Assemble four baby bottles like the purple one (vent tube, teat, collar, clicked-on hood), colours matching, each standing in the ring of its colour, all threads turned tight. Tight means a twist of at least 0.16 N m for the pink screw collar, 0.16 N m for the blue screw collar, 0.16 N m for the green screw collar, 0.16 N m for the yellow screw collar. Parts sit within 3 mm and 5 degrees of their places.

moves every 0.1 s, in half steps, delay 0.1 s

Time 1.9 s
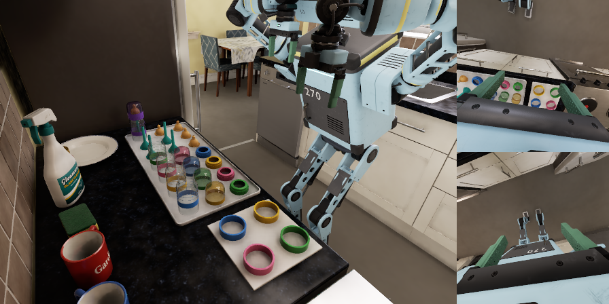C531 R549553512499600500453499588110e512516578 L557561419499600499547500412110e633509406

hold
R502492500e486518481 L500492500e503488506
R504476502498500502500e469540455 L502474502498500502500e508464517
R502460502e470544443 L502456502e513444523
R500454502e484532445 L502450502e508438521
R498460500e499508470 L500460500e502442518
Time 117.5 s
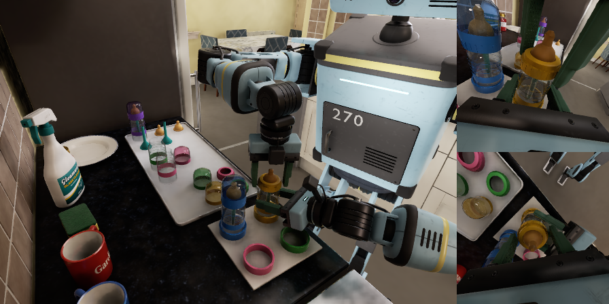C531 R524601379499600501595501531066e489546448 L524613383427527563566500575055e637598323

R500500500500398500500
R500500500500398500500
R500500500500400500500e500500500
R500500500500400498500
R500500500500406498500
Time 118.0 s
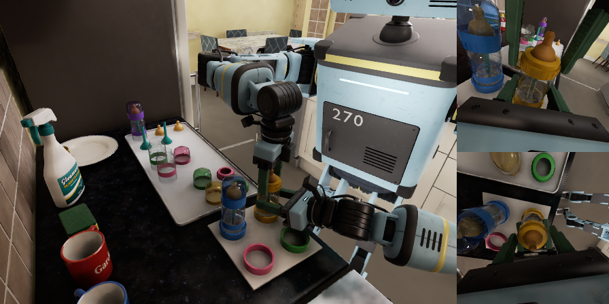C531 R524601379499600501530500596066e489547448 L524613383427527563566500575055e637598323

R500502500500442500500
R500500500500480500500
hold
R500500500500500500484
hold
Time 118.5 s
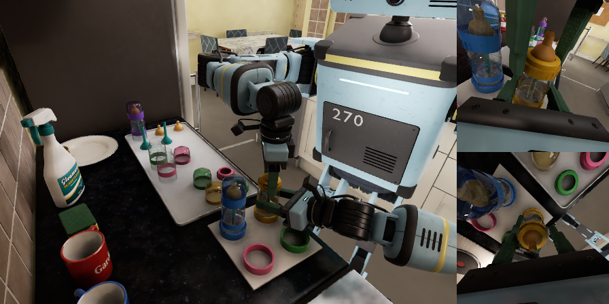C531 R524601379499600501504499600066e489548448 L523613383427527563566500575055e637598323

hold
hold
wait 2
R500500500500544500500
R500500500500586500500
R500500500500600500500e500490500
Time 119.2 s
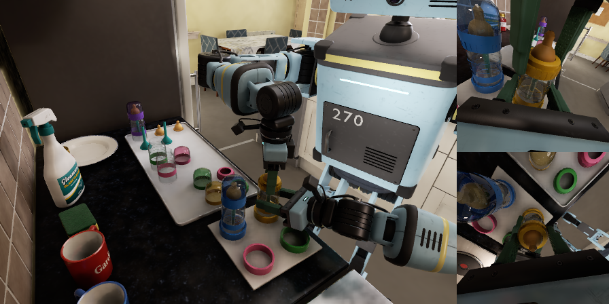C531 R524601379499600501535500594057e489548448 L524613383427527563566500575055e637598323

R500500500500600500500
R500500500500600500500
R500500500500602500500
R500500500500602500500
R500500500502600500500
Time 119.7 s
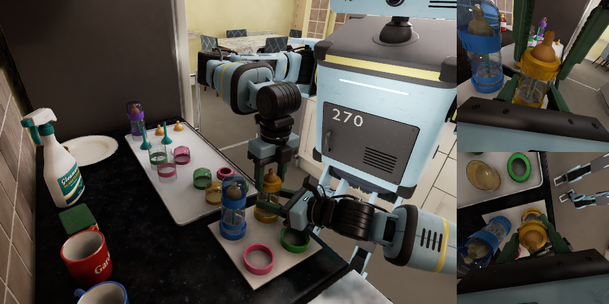C531 R524601379499600500594500535057e489547448 L524613383427527563566500575055e637598323

R500500500502600500500e502488500
R500500500502602502500
R500500500502602502500
R500502500502602500500
R500500500500602500500
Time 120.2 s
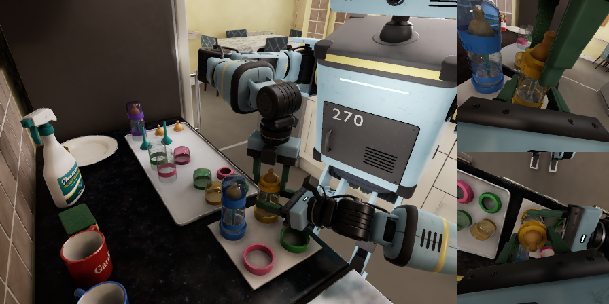C531 R524601379499600501582501443057e489545448 L524613383427527563566500575055e637598323

R500500500500600500500
R500500500502600500500
R500500500502602500500e502488498
R500500500502602500500
R502500500502600500500
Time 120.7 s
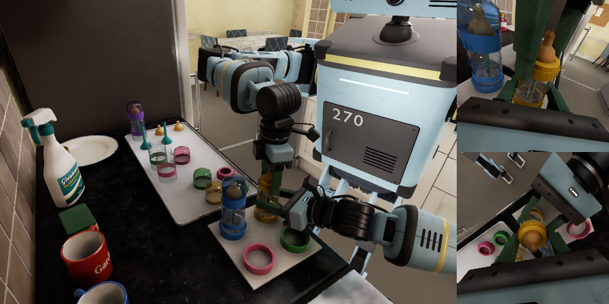C531 R524601379499600500491500400057e489543448 L524613383427527563566500575055e637598323

R502500500502600500500
R500500500500594500510
R500500500500560500500
hold
hold
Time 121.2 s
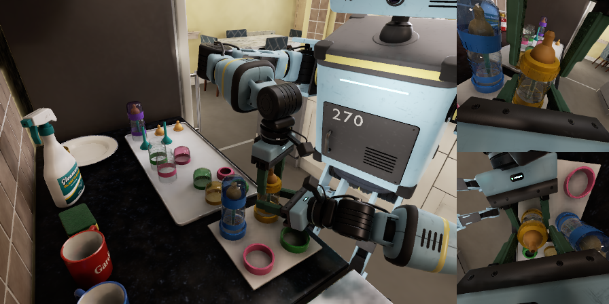C531 R524601379499600500433499426067e489542448 L524613383427527563566500575055e637598323

R500500502502492500500
R500500502500458500500
R500500500500420500500e500502500
R500500500500402500500
R500500500500400500500
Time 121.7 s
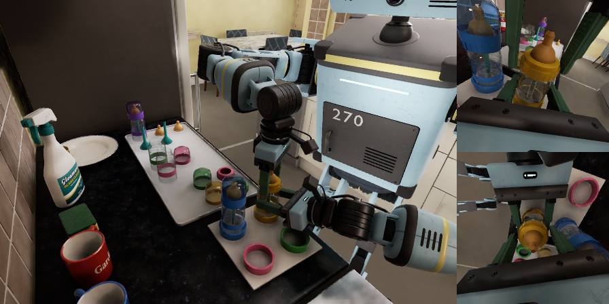C531 R524601379499600501468500405067e489543448 L523613383427527563566500575055e637598323

R500502500500400498500
R500500500500400498500
R500500500498400500500e500500500
R500500500498398500500
R500500500500398500500
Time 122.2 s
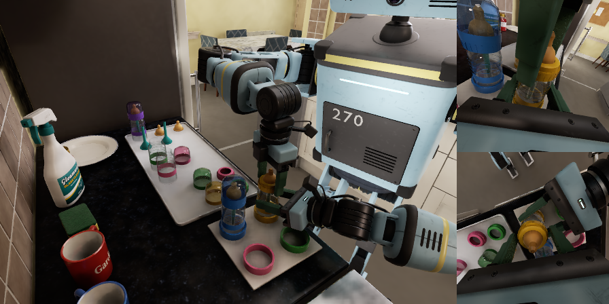C531 R524601379499600500566501425067e489545448 L524613383427527563566500575055e637598323

R500500500500400500500
R500500500500400500500
R500500500500400500500
R500500500498400500500e500500500
R500500500498400500500
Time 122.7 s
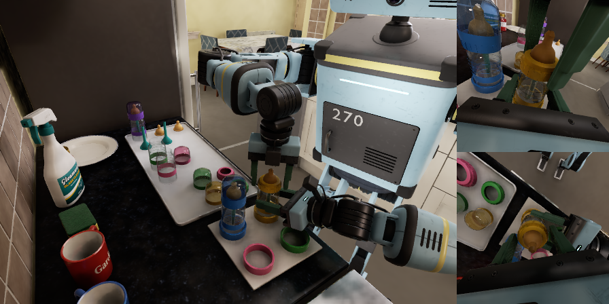C531 R524602379499600501599501511067e489546448 L524613383427527563566500575055e637598323

R500500500500400500500
R500500500500398500500
R500500498500398500500
R500500500500400500500e500500500
R500500500500400500500
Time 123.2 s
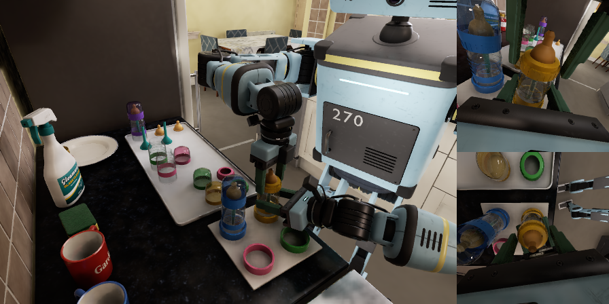C531 R524601379499600501557500582067e489548448 L523613383427527563566500575055e637598323

R500500500500408500500
R500500500500442500500
R500500500500478500500
hold
R500500500500502500484
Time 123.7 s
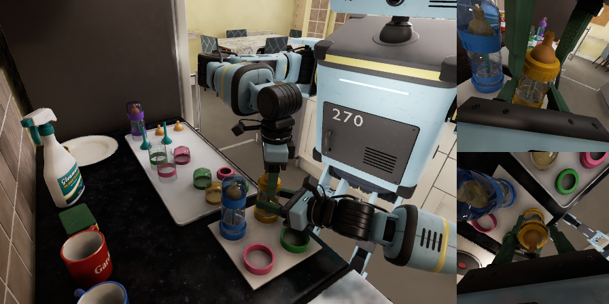C531 R524601379499600501505500600067e489548448 L523613383427527563566500575055e637598323

hold
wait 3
R500500500500500500494
hold
hold
R500500500500546500500
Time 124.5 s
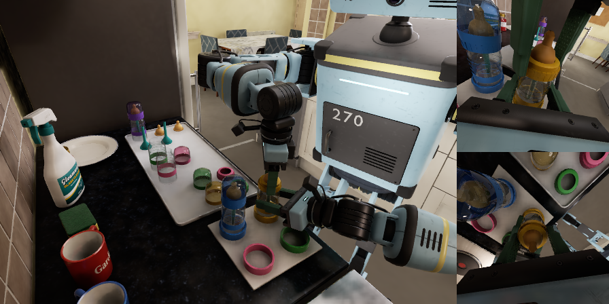C531 R524601379499600501506500600056e489548448 L523613383427527563566500575055e637598323

R500500500500590500500
R500500500500606500500e500492502
R500502500500608500500
R500502500500610500500
R500502500500610500500
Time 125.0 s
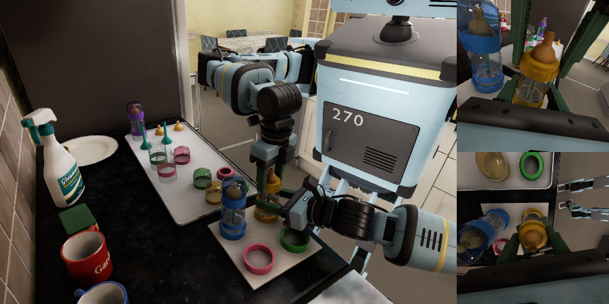C531 R524602379499600500585501553056e489547448 L524613383427527563566500575055e637598323

R500500500500608500500e500492500
R500502500500608500500
R500500500500608500500
R500500500500608500500
R500500500500608500500e502490500
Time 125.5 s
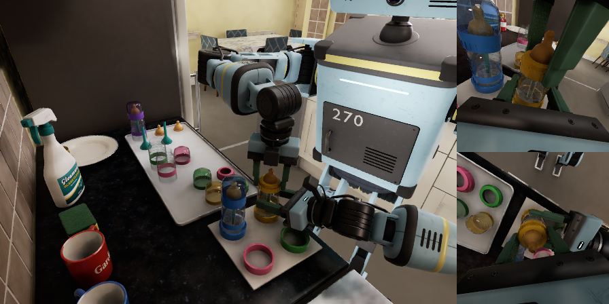C531 R524602379499600500589501455056e489546448 L524613383427527563566500575055e637598323

R500502500500604500500
R500500500502580500500
R500502502502554500500
R500500500500542500500
R500500500500538500500
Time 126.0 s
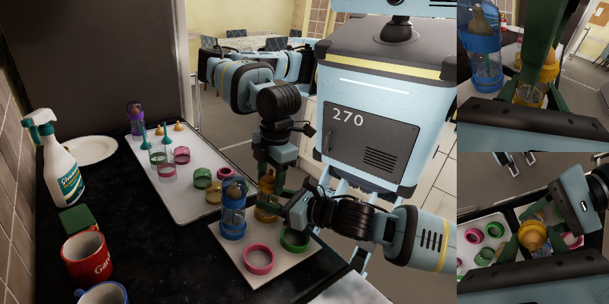C531 R524602379499600500541501409056e489545448 L524613383427527563566500575055e637598323

R502500500500538500500
R502500500500540500500
R502500500502540500500
R500500500502538500500
R500502500500538500500
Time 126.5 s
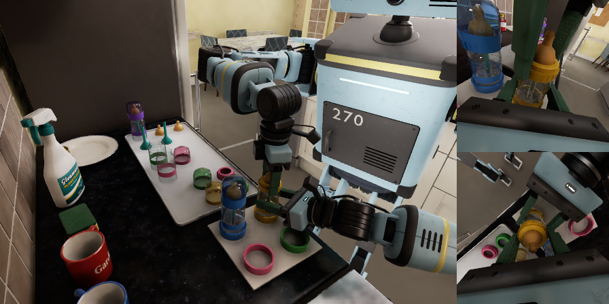C531 R524602379499600501501501400056e489544448 L524613383428527563566500575055e637598323

R500502500500538500500
R500500500500528500500
R500500500500518500500e500494500
R500500500500496500500 L500500500500500500500
hold
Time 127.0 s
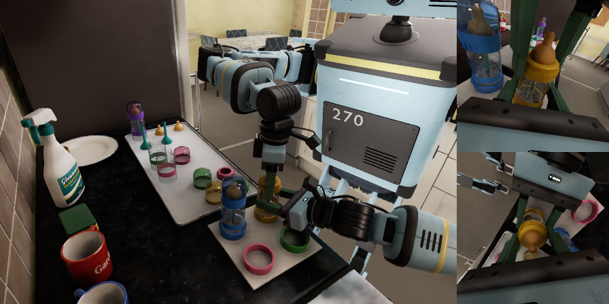C531 R524602379499600500487500401056e489544448 L524613383427527563566500575055e637598323

hold
hold
hold
R500500500500498500512
hold
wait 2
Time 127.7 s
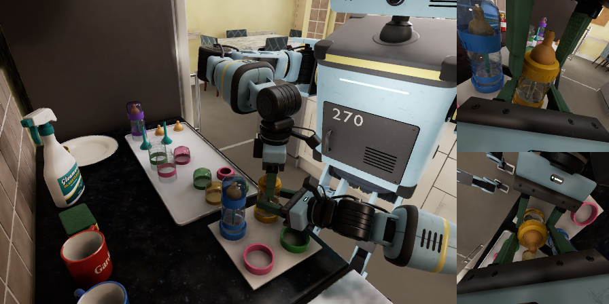C531 R524602379499600500488500401068e489544448 L524613383428527564566500575055e637598323

R500498500500500500503
R500488500
R500474500
R500454500
R498438500
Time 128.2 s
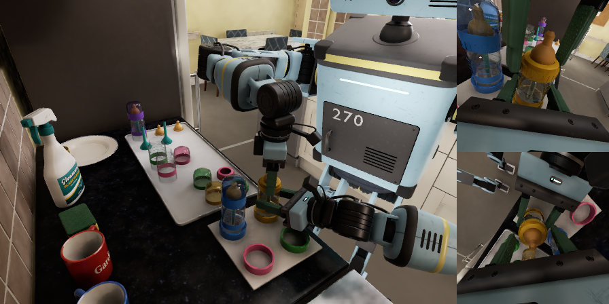C531 R524598379499600500488500401071e489541448 L524613383428527564566500575055e637598323

R492436503
R483448510
R462470518500502500500
R441492529
R425514536500504500500
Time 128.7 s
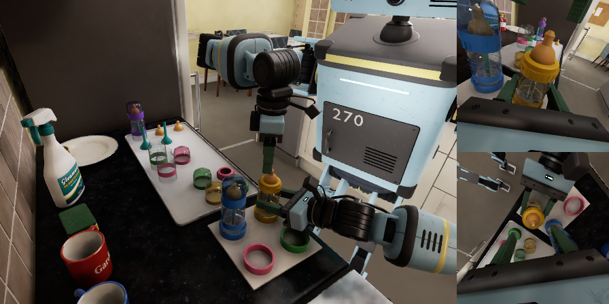C531 R518585382499600500487500401071e488537455 L524613383428527564566500575055e637598323

R422532539
R425552536502502500500
R433564533502502500500
R439568529500504500500
R444566526
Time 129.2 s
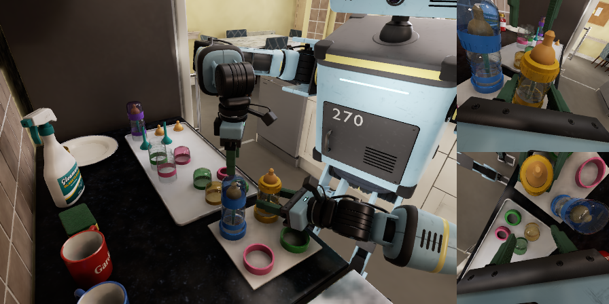C531 R498597392500600501485501401071e483545469 L524613383428527564566500575055e637598323

R458558521
R471548515
R485534508500502502500
R492520503
R498508500
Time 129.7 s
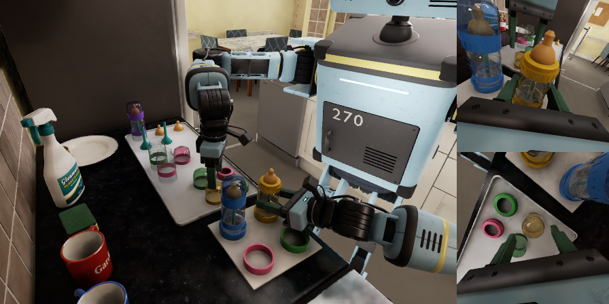C531 R489611396499600501483501401071e482551473 L524613383428527564566500575055e637598323

R498504500
hold
hold
R502500500
R502508500
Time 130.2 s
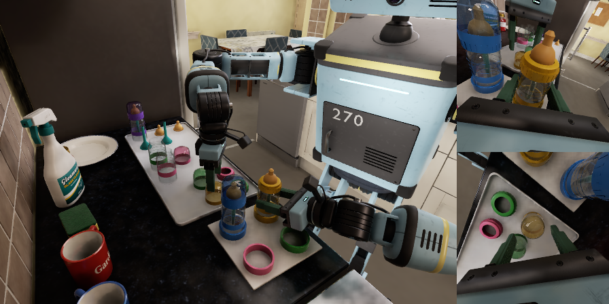C531 R489611396499600501483501401071e482551473 L524613383428527564566500575055e637598323

R502520500
R500536500e500508498
R500544500
R500542500
R500534502
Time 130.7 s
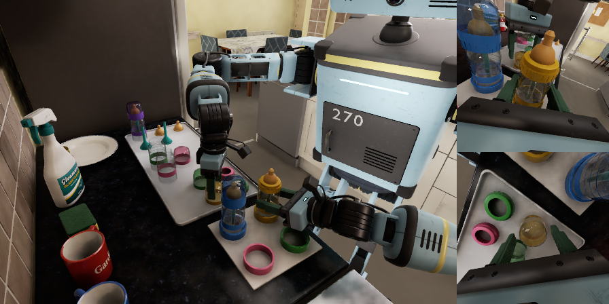C531 R489620396499600501483501401071e482554472 L524613383428527564566500575055e637598323

R500522500
R500512500
R500506500
hold
hold
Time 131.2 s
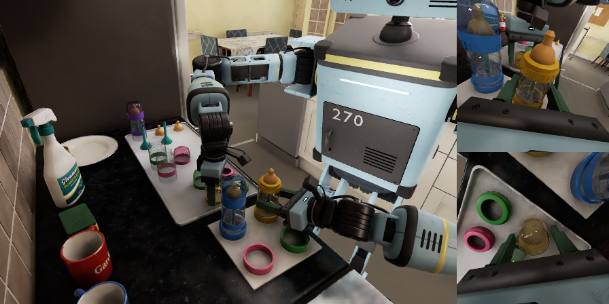C531 R489624396499600501483501401071e482556472 L524613383428527564566500575055e637598323

R500500500500500500477
hold
hold
hold
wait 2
R500488500
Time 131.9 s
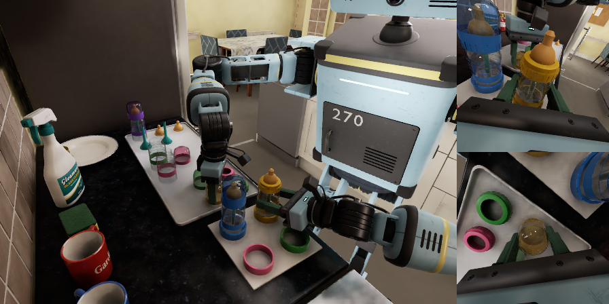C531 R489624396499600501483501401054e482556472 L524613383428527564566500575055e637598323

R502474500500498500500
R508450495500494500500
R517432492500490498500
R529416487500482500500
R536408482500476500500
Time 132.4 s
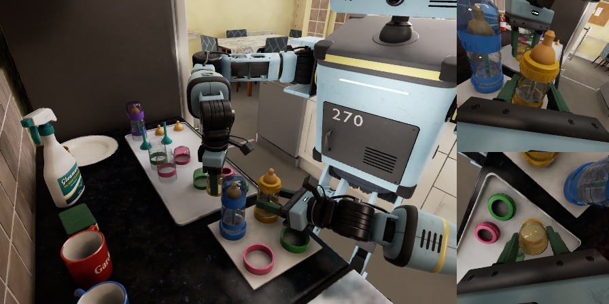C531 R492611395499600501489501401054e482550471 L524613383428527564566500575055e637598323

R546408477500470500500e507452471
R550414477500466500500
R552416474502466500500
R554424474502466498500
R556446474500464498500
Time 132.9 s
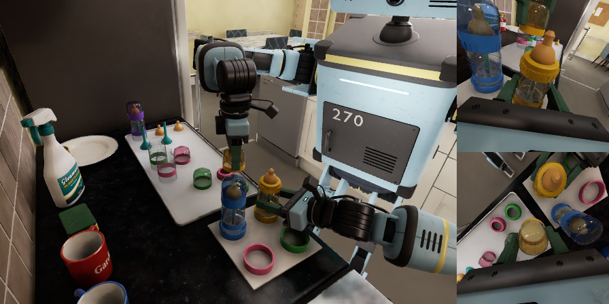C531 R507585388499600501522501402054e485538462 L524613383428527564566500575055e637598323

R556472474500464500500
R554490474500464500500
R552500474500466500500
R546510477500470500500
R538520482498476498500
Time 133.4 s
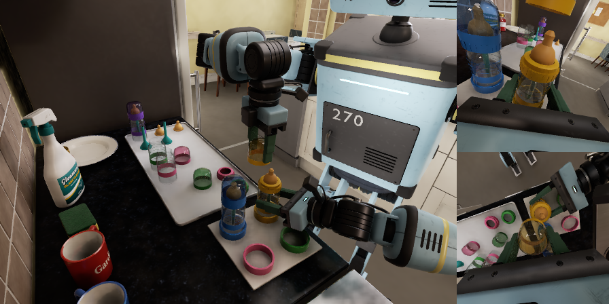C531 R521582381499600501552502415054e489537450 L524613383428527564566500575055e637598323

R525538489498484498500
R512550495500492500500
R504540498
R500524500
R500512500500500500504
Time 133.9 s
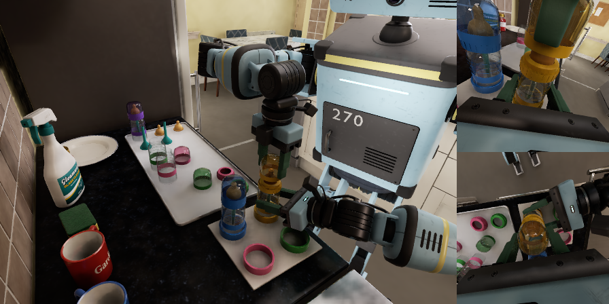C531 R525591379499600501559501419055e489542448 L524613383428527564566500575055e637598323

R500506500
hold
hold
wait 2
R500504500500500500490
R500508500
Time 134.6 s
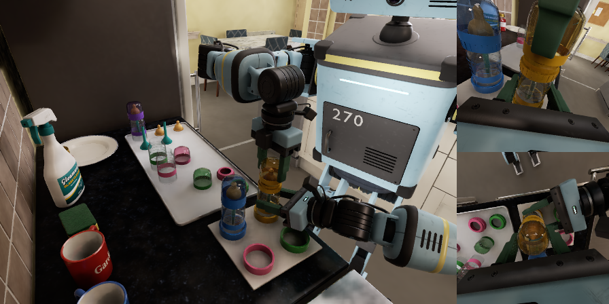C531 R525593379499600501559501419057e489542448 L524613383428527564566500575055e637598323

R500510500
R500508500
R500506500
R500506500e500496502
hold
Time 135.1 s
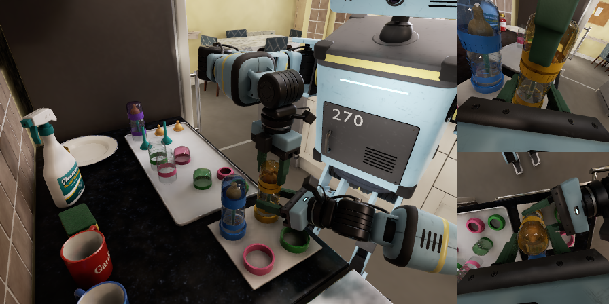C531 R525595379499600501559501419057e489543448 L524613383428527564566500575055e637598323

hold
hold
hold
R500510500
R500520500
R500526500
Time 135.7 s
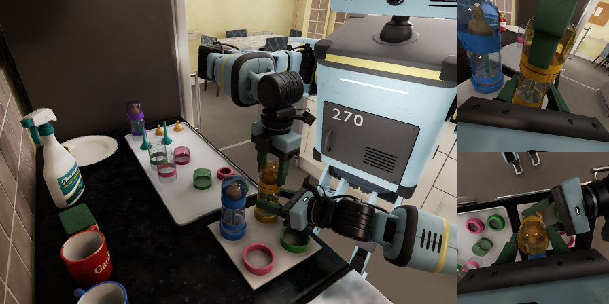C531 R525596379499600500559501419057e489543448 L524613383428527564566500575055e637598324

R500532500
R498534500
R498532500
R500514500
R500500500
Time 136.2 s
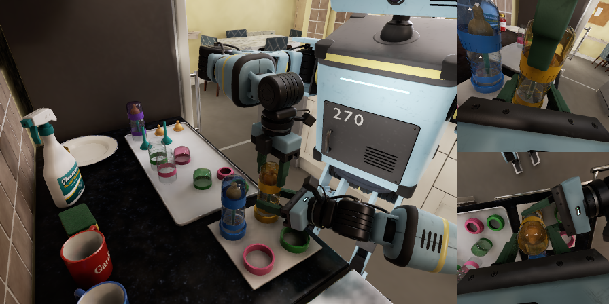C531 R525596379499600500559501419057e489543448 L524613383428527564566500575055e637598324

R500496500
hold
hold
R500496500500500500514
R500498500
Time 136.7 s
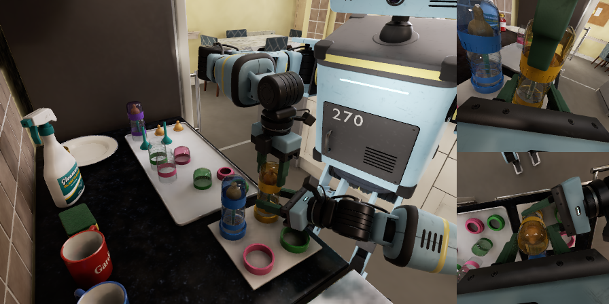C531 R524596379499600501559501419057e489543448 L524613383428527564566500575055e637598323

hold
hold
R500494500 L500500500500500500519
R500482500
R498464500
